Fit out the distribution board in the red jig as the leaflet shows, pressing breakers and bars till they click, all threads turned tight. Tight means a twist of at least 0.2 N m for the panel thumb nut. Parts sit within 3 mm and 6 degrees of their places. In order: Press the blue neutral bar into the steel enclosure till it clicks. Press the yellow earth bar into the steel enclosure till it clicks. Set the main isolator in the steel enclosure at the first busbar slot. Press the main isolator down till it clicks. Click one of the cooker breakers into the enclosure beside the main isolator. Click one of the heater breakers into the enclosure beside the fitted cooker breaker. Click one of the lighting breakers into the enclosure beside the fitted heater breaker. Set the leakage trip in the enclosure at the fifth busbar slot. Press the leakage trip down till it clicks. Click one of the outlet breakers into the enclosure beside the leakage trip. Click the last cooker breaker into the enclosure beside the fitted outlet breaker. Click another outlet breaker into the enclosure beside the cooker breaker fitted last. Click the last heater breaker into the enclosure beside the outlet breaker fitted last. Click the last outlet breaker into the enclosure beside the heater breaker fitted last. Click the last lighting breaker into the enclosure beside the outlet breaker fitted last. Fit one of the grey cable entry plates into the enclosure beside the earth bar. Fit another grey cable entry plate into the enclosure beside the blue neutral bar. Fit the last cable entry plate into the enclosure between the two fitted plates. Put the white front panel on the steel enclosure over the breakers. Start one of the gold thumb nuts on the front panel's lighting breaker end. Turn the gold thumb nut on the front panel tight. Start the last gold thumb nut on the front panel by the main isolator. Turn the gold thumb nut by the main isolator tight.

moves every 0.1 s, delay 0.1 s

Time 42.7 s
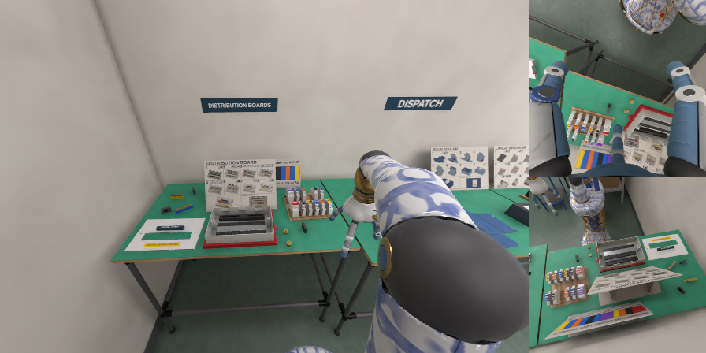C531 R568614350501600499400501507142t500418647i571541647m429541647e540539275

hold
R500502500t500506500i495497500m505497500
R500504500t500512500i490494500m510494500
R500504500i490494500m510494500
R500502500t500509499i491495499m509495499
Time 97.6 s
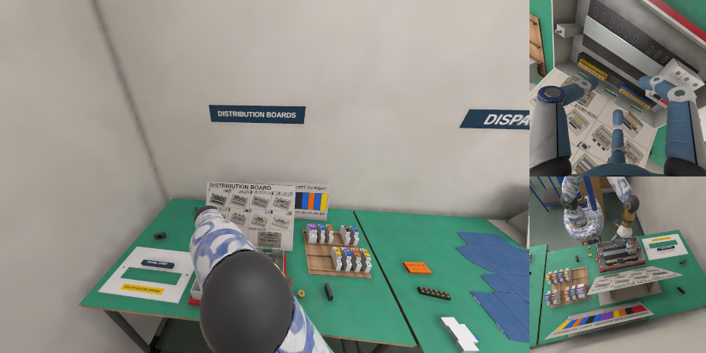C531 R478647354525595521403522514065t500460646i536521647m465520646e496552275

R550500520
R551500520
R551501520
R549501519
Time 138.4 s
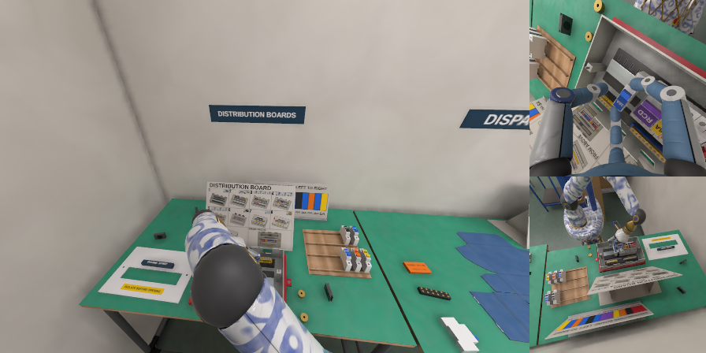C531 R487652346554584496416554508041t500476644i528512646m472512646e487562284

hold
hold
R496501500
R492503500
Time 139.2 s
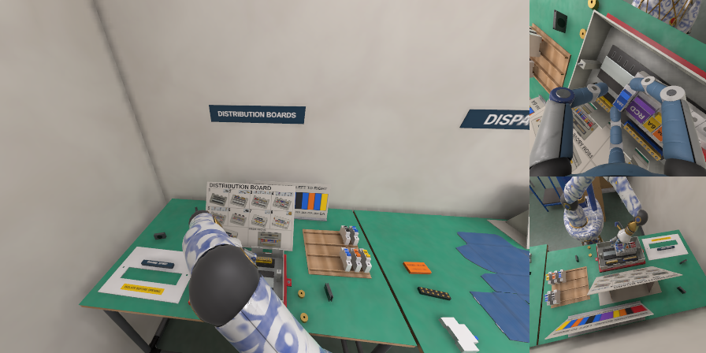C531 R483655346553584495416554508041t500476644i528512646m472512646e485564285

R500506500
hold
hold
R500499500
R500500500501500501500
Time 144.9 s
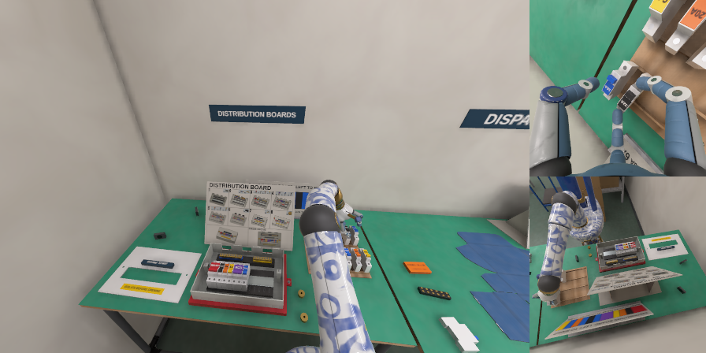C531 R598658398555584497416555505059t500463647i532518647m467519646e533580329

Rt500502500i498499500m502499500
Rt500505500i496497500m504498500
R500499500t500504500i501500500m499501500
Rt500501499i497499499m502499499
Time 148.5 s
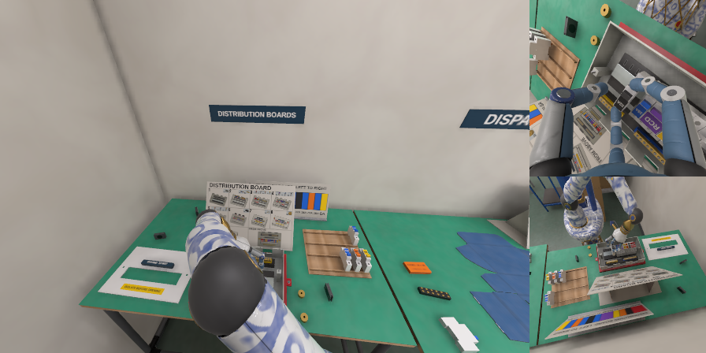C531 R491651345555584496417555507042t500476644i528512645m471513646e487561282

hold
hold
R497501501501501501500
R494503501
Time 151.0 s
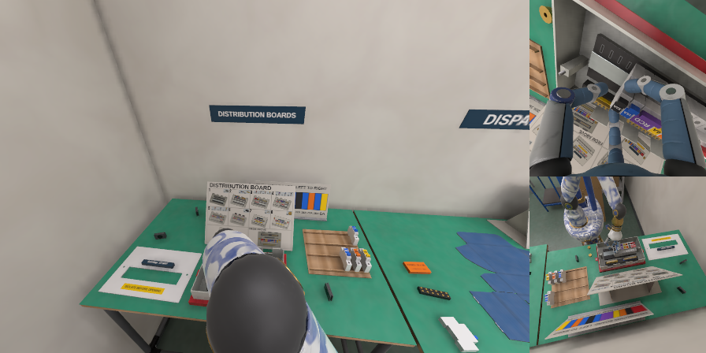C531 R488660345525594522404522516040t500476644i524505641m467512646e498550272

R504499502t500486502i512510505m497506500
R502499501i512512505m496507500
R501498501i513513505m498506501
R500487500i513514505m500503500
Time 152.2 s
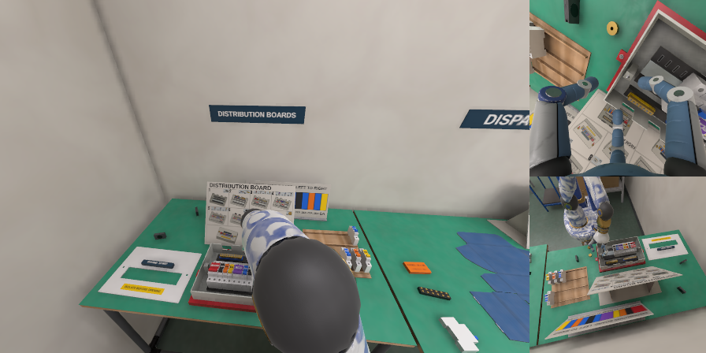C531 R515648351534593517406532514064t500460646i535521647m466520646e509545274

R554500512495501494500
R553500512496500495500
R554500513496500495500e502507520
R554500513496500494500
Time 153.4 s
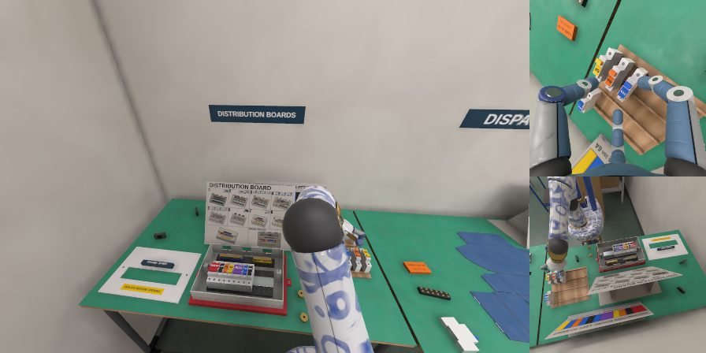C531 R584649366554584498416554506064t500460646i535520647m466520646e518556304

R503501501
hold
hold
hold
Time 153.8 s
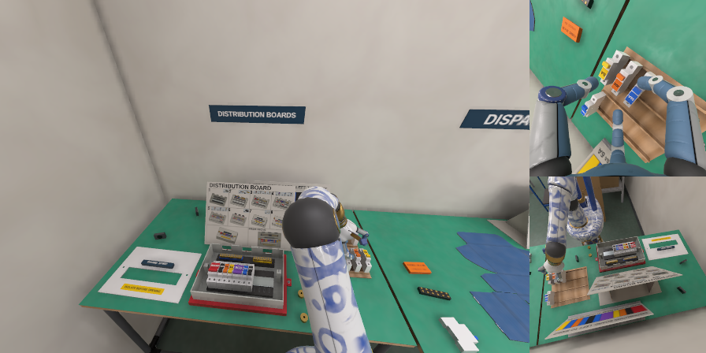C531 R587650367555583497417555505064t500460646i535520647m466520646e519557306

hold
R500507500
R500514499
R500516499
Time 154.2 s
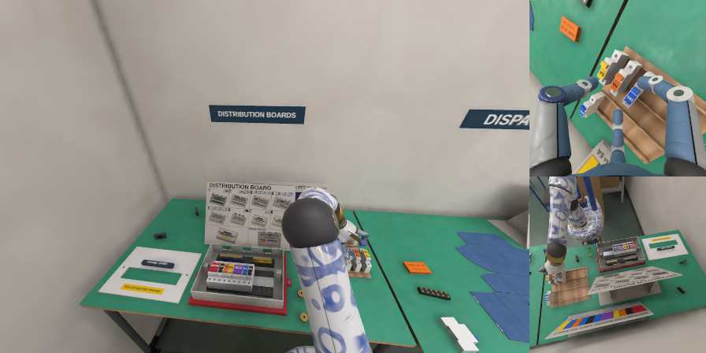C531 R587652367555583498417555505064t500460646i535520647m466520646e519557306

R500515500t500502500i497498500m502499500
R500511500t500508500i492496500m507496500
R500506500t500501500i498499499m501499500
Rt500505499i494496498m506496499
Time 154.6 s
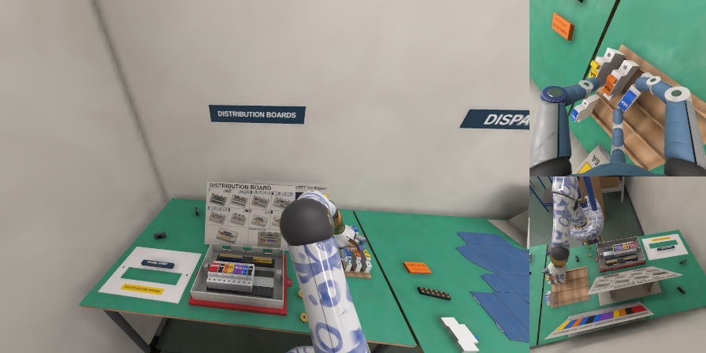C531 R587658367555583497417555506056t500464646i531518647m469518646e518560309

R500501500t500503500i497498500m502498500
Rm504498500
Rt500503501i501501501m499501501
Rt500499500i499500500m501500500
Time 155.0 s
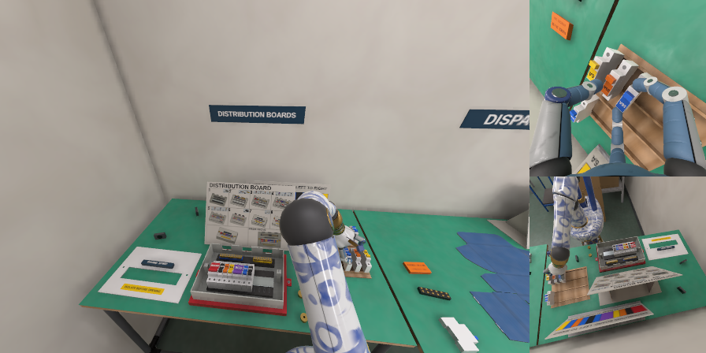C531 R587658367555583497417555506050t500468646i529516647m470516646e518560309

Rt500503499i494498498m506498498
Rt500506498i489495497m510495497
R499498499t500508497i488494496m512494496
R497488499t500505498
R492479498
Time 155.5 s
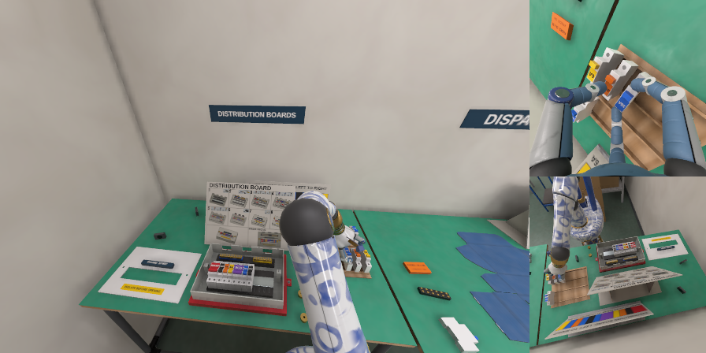C531 R586657367555583497417555505043t500474644i528513646m471514646e518560309

R476481494
R461487491499501500500
R453490489e480493479
R450492488e480494478
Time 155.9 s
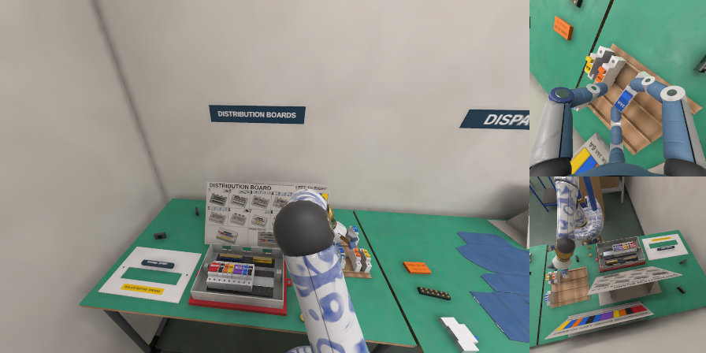C531 R574650364555583497417555506042t500475644i528513646m472513646e515555302

R451492488e484494479
R450492489e486495480
R450492489499501501500e487496481
R450492488e487498483
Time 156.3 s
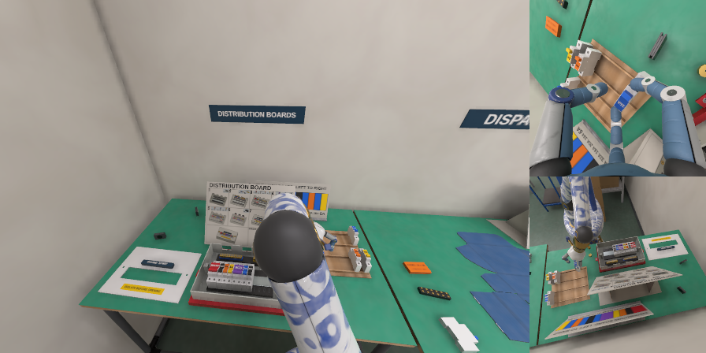C531 R553646359555583497417555506042t500475644i528513646m472513646e508552292

R450492488
R450492489
R450492489
R451492489499501500500
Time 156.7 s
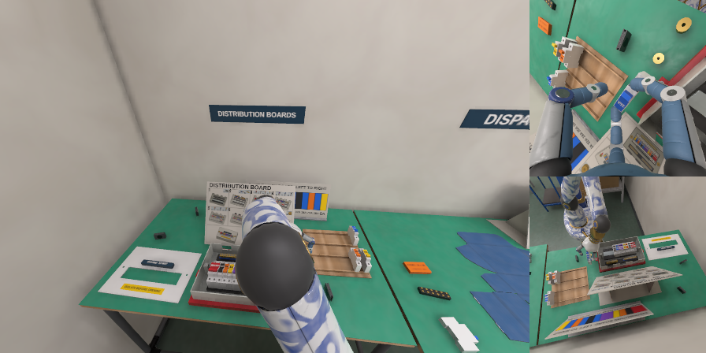C531 R531643354555584497417555506042t500475644i528513646m472513646e503551284

R451492489
R450492489e484506491
R451493489
R452496489500501501500
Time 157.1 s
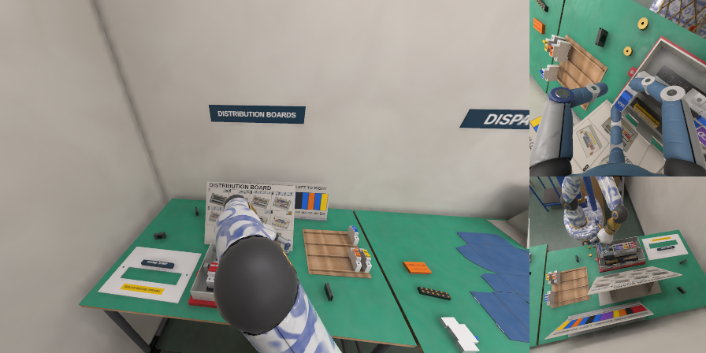C531 R509639348555583496417555507042t500475644i528513646m472513646e497553280

R463513492
R477530495
R489532498
R497525500
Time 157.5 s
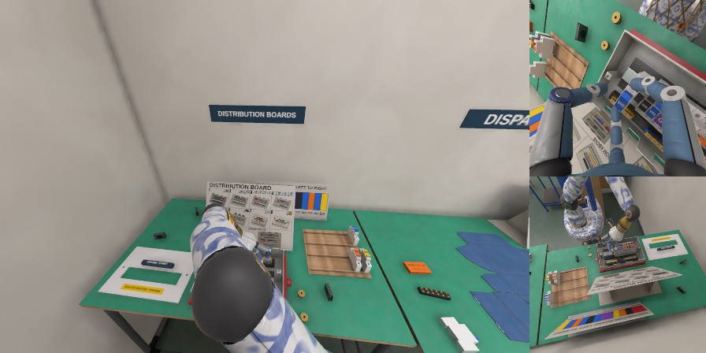C531 R495647345555584496417555508042t500475644i528513646m472513646e490558279

R500513500
R500504500
R500500499500500500500
hold
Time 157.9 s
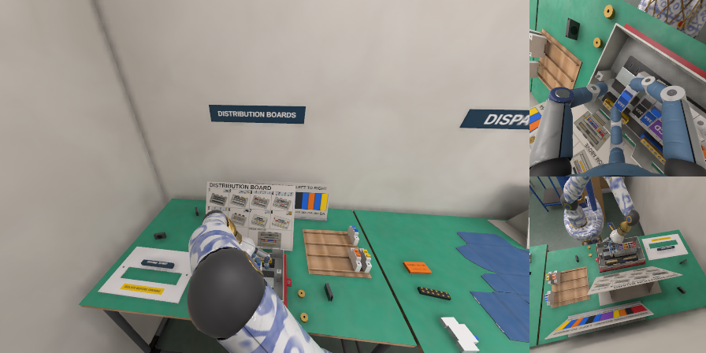C531 R495652345555584496417555508042t500475644i528512646m472513646e487560281

hold
R496502501500500502500
R492506501501501504500e496503500
R494509501
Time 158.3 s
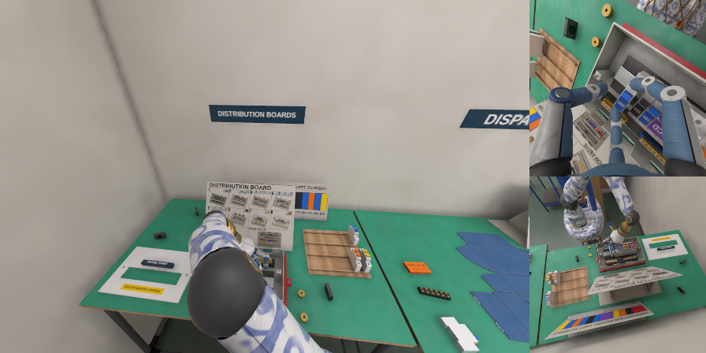C531 R494653345553585495416553508042t500475644i528512646m472513646e487560281

R498509500
R500505500
hold
hold
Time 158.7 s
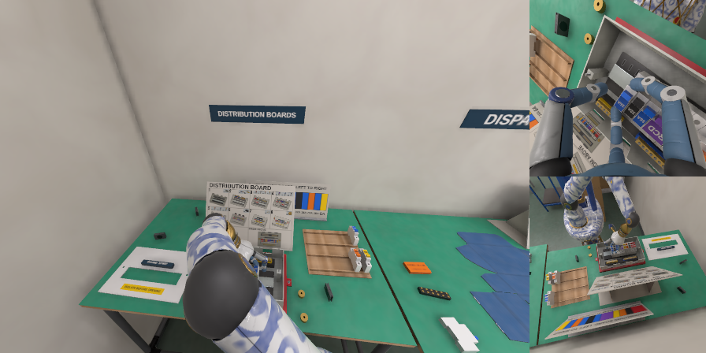C531 R493656345552585496415552509042t500475644i528512646m472513646e486562281

R501504500502500506500
R502508499504499511500
R503508498509498513500
R503509497514498513500
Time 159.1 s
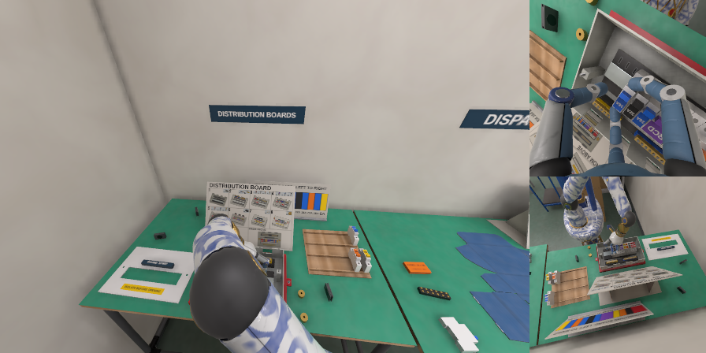C531 R493658345543590500410542510040t500475644i528509644m472510645e488559281

R504510497516498513500
R504512498515499512500i491503500m511501498
R504511499510499507500
hold
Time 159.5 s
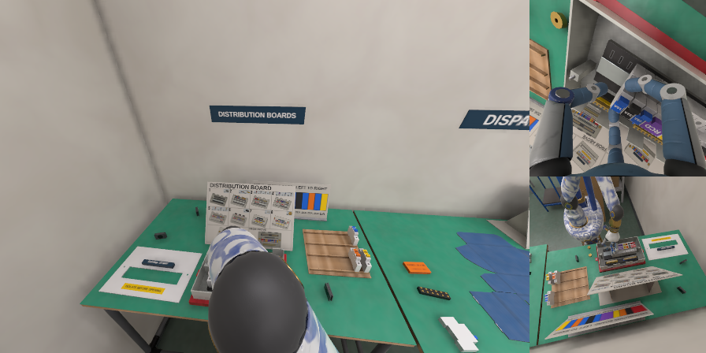C531 R493660345525595520404522515040t500475644i525505640m468510646e498550273

R504509503502500499500
hold
Ri494505503
hold
hold
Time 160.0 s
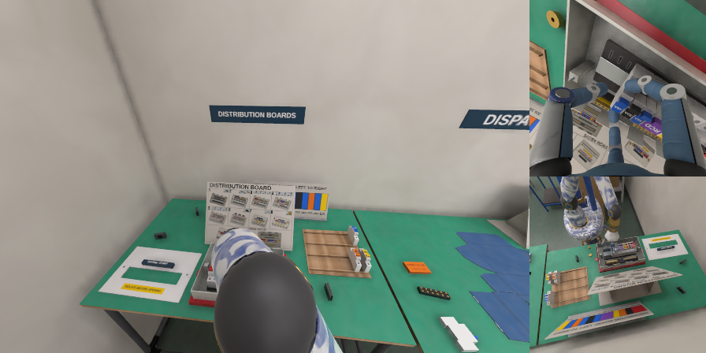C531 R493660345523595521403520515040t500475644i525505640m468511646e500549272

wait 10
R504506503i496501503m513497497
R504503503t500496501i501504504m508499498
R503501503t500489503i507507506m501503500
R503499503t500486503i511510506m496506501
R503499502t500489502i511510506m495507501
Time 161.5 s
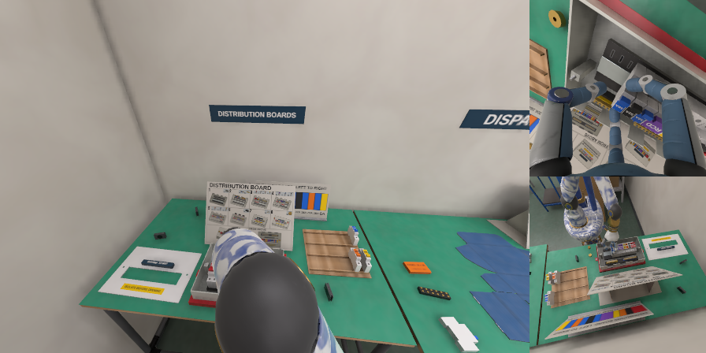C531 R493659344524595521403521515044t500471645i527507641m469512646e500548271

R501499501i512512504m496507500
R500489500i511513504m499504500
R503477501500500499500t500499500i511514504
R515473503499500498500i503508501
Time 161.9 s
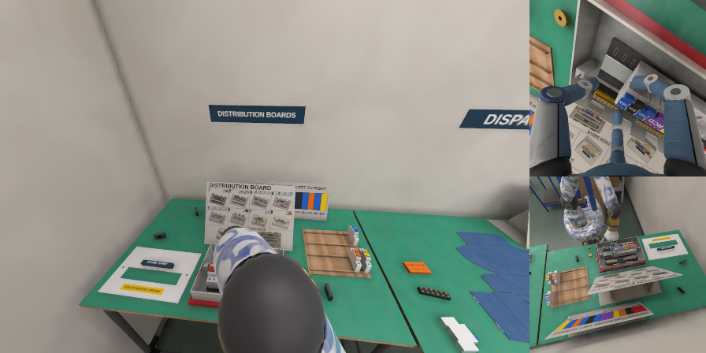C531 R494656345524594522403521515063t500461647i535516646m465520647e502547270

R529477506498500497500i497500500e516492497
R541487509497500496500i495497499
R548496510497500495500
R551501511496501494500
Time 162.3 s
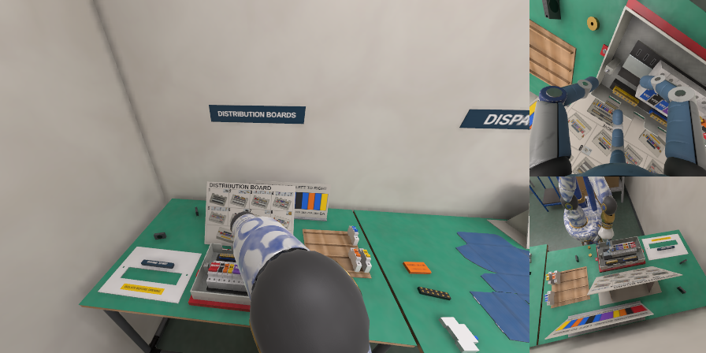C531 R505647347528594520404525514066t500460647i537522647m465520647e509544269

R552501511496501494500
R551501511497500495500
R552500511497500495500
R552500511496501494500e498506518
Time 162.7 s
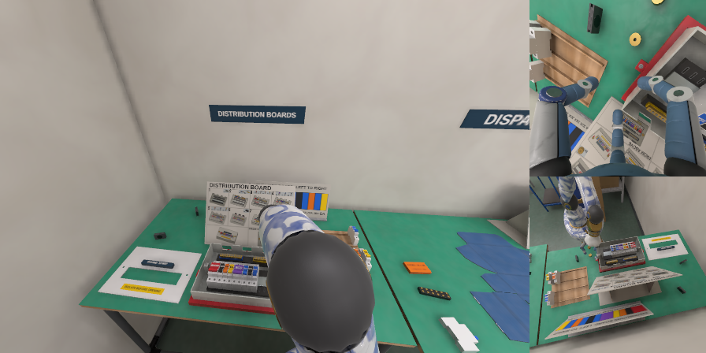C531 R528647352535593514407533513064t500460647i535521647m465520647e513544275

R551501512496501494500e497507520
R550501512497500494500e501507521
R552501511497500495500e503508522
R551500511497500495500
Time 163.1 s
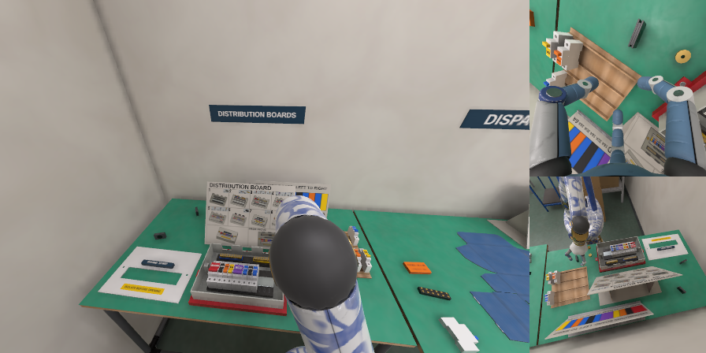C531 R551647357542590508410541511064t500460647i535521647m465520647e513546284

R551500511497500494500
R552500511496500494500
R552500511496500494500
R551501512497500494500
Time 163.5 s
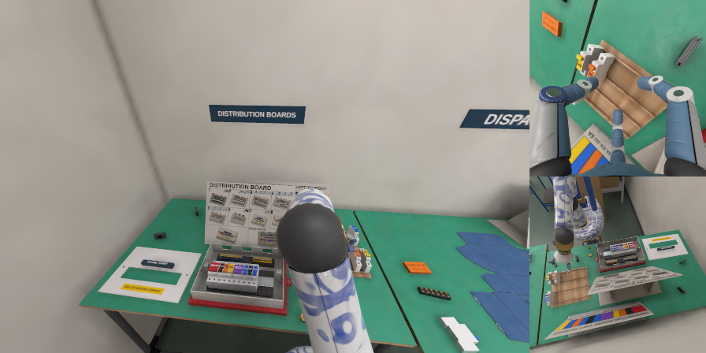C531 R573647361549587502413548508064t500460647i535521647m465520647e516551295

R547501511498500495500
R536503508498500496500
R523505505499500497500e503511516
R511503503
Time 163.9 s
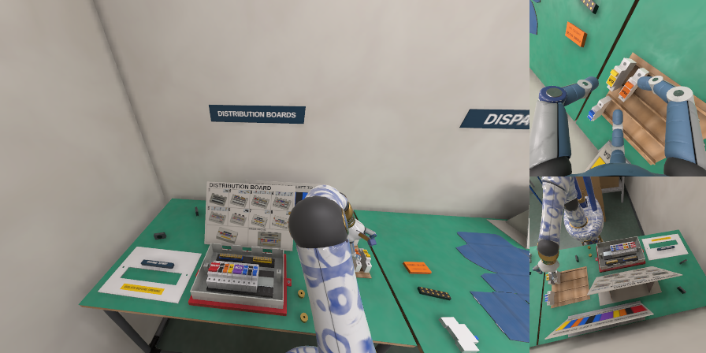C531 R593648366554584498416554506064t500460647i535521647m465520647e522556305

R503501501500500499500
hold
hold
hold
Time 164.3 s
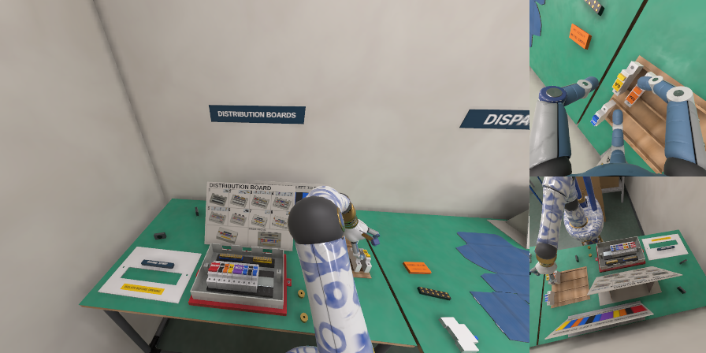C531 R596649366556583497417556506064t500460647i535521647m465520647e522558308

hold
R500507499500500501500
R500515499499500502500
R500518499
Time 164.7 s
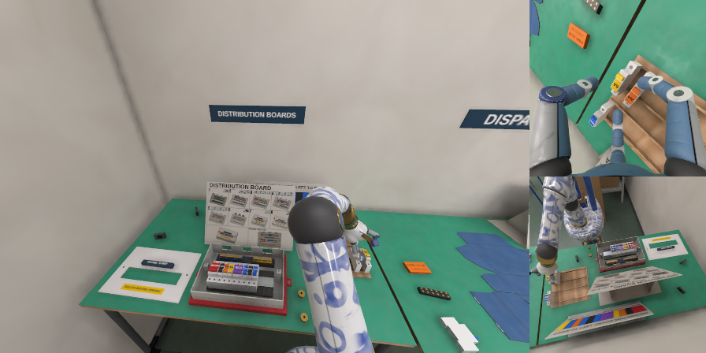C531 R596651366555583497417555506064t500460647i535521647m465520647e522558308

R500516500t500503500i497498500m502498500
R500511500t500509500i492495500m507496500
R500506500t500502500i498498500m502499500
R500503500t500505498i493496498m507496498
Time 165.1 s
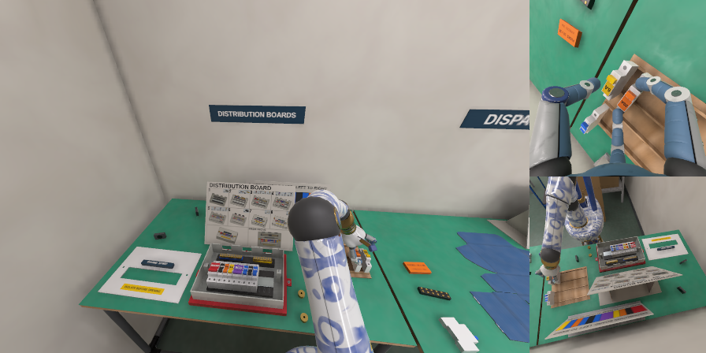C531 R596657366554584496416555505055t500465647i531518647m468518647e522561311

Rt500503500i497498500m503498500
Rt500505500i496498500m504498500
Ri501501501m499501501
Rt500500499i497499499m502499499
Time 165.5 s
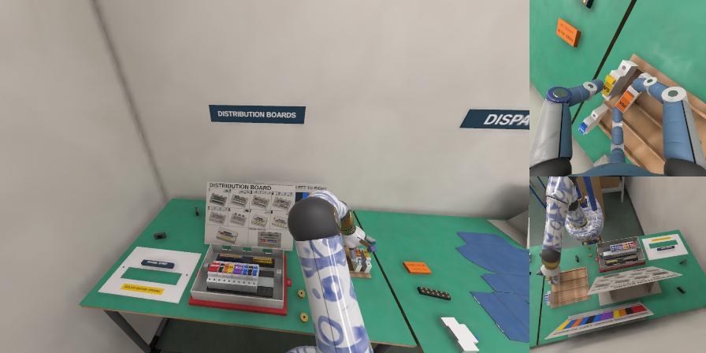C531 R596658366554584497416554505049t500469646i529516647m470516647e522561312

Rt500502499i493496498m507497498
Rt500506498i488494496m512494496
R499497499i488494496
R497488499
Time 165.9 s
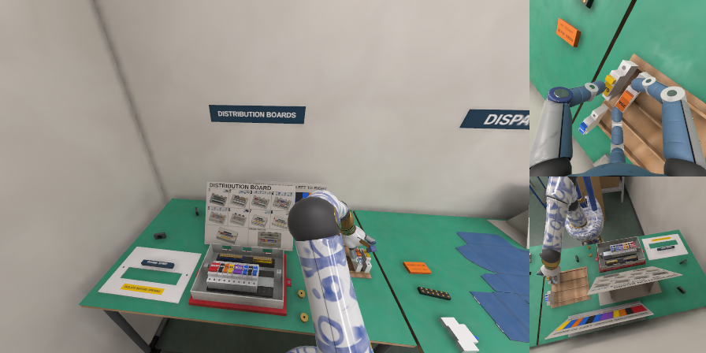C531 R596658366554584497416554505044t500473645i528514646m471514646e522561312

R492479498
R475481494m511497497
R458488491
R450492489e476491477
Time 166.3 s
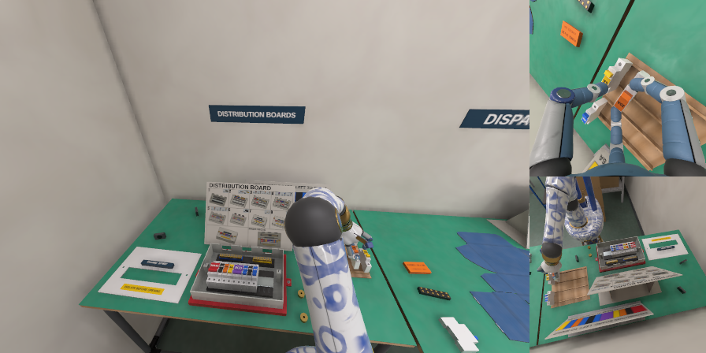C531 R588651364554584497416554506041t500476644i528512646m471513646e520557306

R449493489e476493477
R449493489e480494477
R449493488499501501500e482494478
R449493489
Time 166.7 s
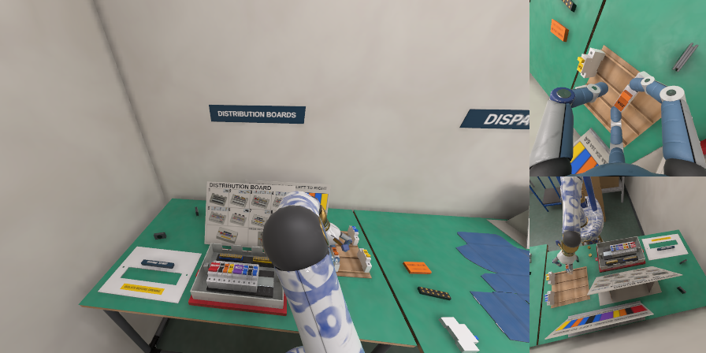C531 R566647359555584497417555506041t500476644i528512646m471513646e511553296

R449494489
R449493489499501500500
R448492489
R449493489e487501484
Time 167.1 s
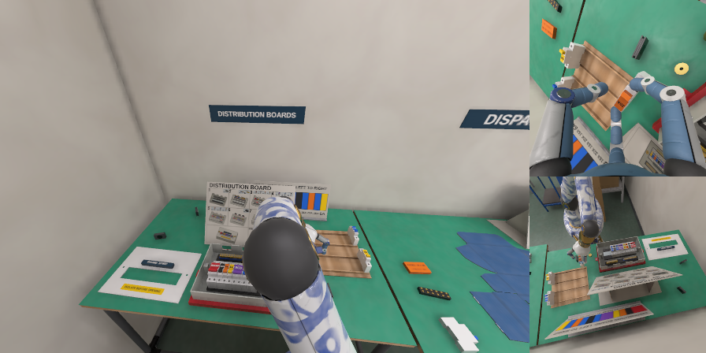C531 R544645355555584497417555506041t500476644i528512646m471513646e505551287

R449493489e486502486
R449493489e487503488
R448493489e487504490
R449493489499501501500e486505492
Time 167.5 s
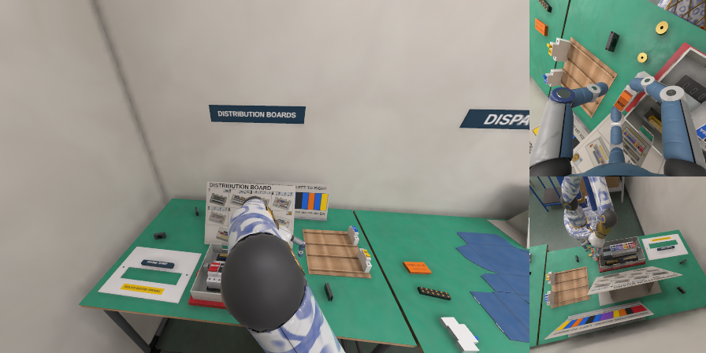C531 R522641349555584497417555507041t500476644i528512646m471513646e499551280

R450495490e485507494
R458509492
R469523494
R483527497500501500500
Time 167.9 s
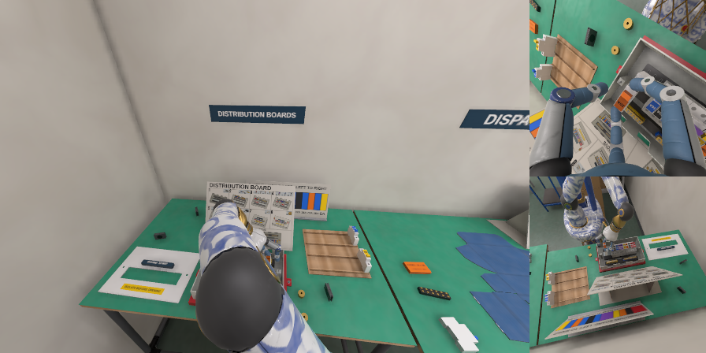C531 R502643345554584496416554507041t500476644i528512646m471513646e492555277

R494524499
R500514500
hold
hold
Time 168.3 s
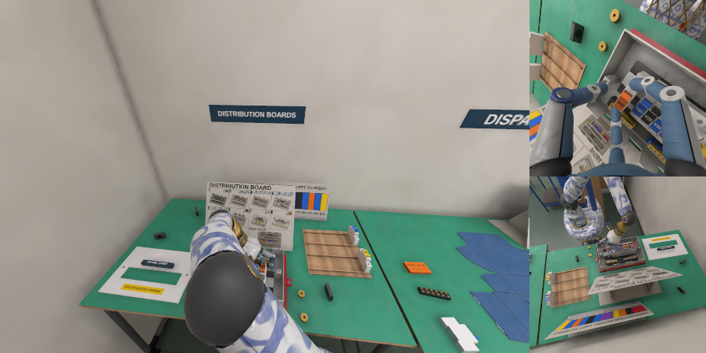C531 R500652345555584495417555508041t500476644i528512646m471513646e487559279

hold
hold
R498502500500500501500
R495504500501500502500
R495504500501501502500
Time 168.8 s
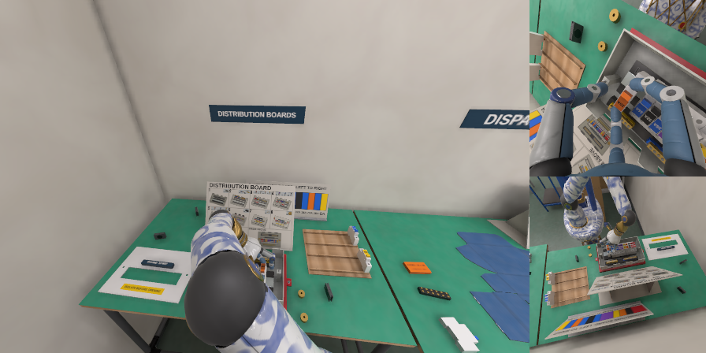C531 R499652345554584495416554508041t500476644i528512646m471513646e487559279

R496504499501501502500
R497507500
R499509500
hold
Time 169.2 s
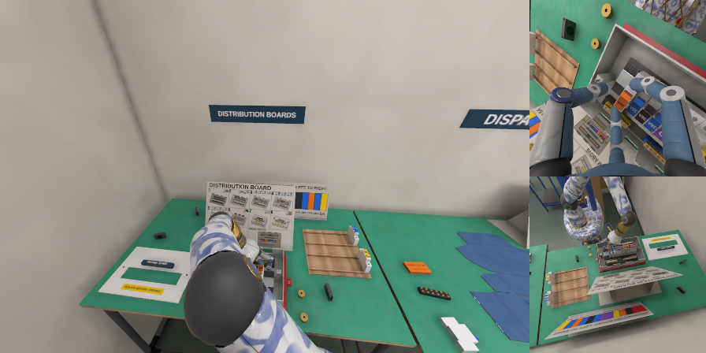C531 R497655345552586496415552509041t500476644i528512646m471513646e487560280

R500501500
hold
hold
R501504499502500506500
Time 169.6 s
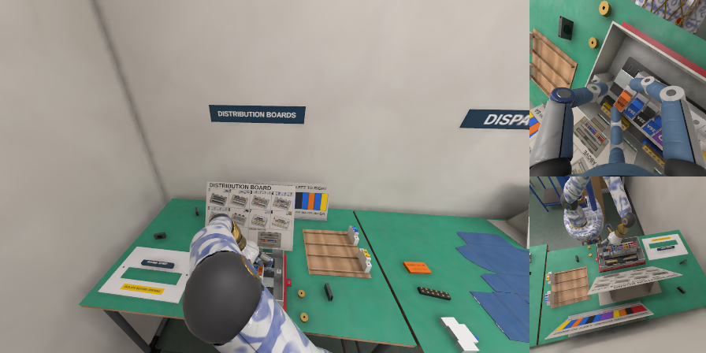C531 R497656345552586496415552509041t500476644i528512646m471513646e486561280

R502508499504500512500
R504509498509500513500e516483488
R504510497514499513500e517482480
R503511496516498512500i490501498
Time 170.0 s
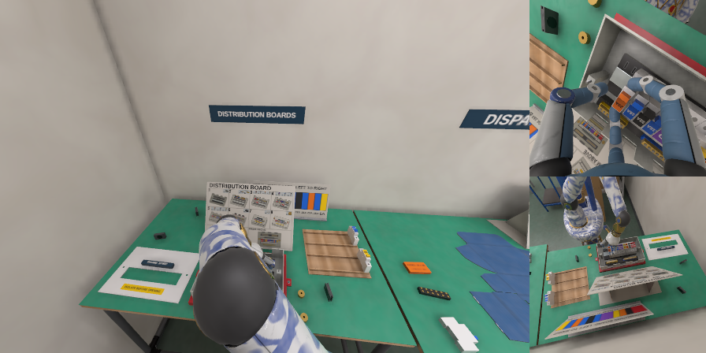C531 R497659345540592502409539512040t500476644i527509645m471511645e491556278

R504511498515498511500i491503500
R504510500510499507500
hold
hold
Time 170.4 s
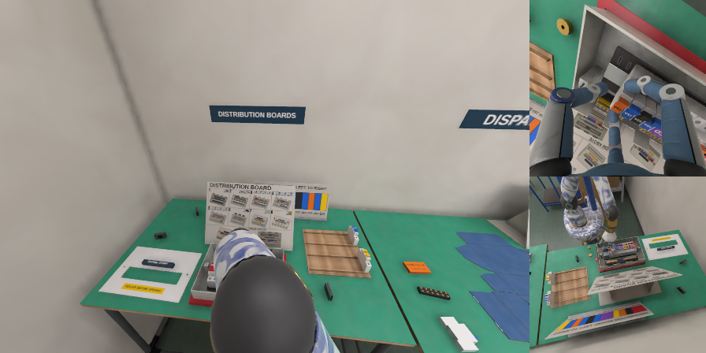C531 R497660344524595521403520516040t500476644i524505640m467511646e500548271

hold
R504506503t500499500i498502504m512497497
R504503503t500493501i504506505m506500498
R504501503t500487502i510509506m499504500
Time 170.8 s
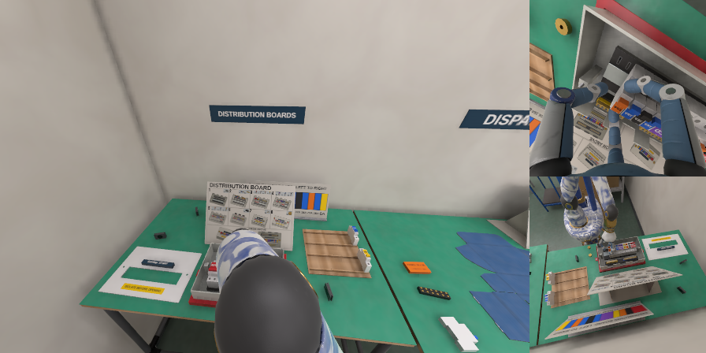C531 R497660344523595521403520516040t500476644i524505640m467511646e501548270

R503499502t500486502i512510505m496506500
R502499501i513512505m496507500
R501498501i513514505m498506500
R501487500i514515505m500504500
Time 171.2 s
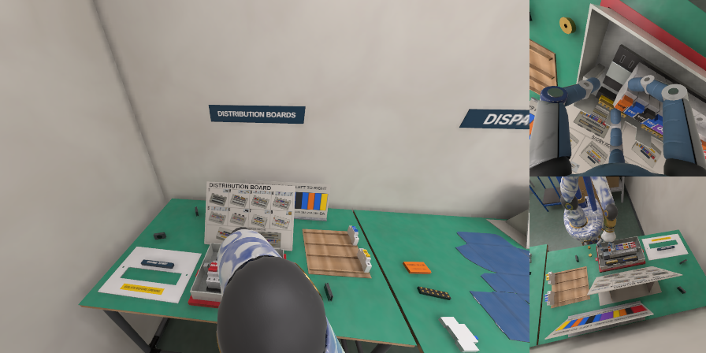C531 R498658344524595522403520516055t500462646i528510643m465517646e501547269

R503475501i513515504
R516473508499500498500i503507501m501500500
R532477516498500496500i496499499
R543487522497500496500i494496499
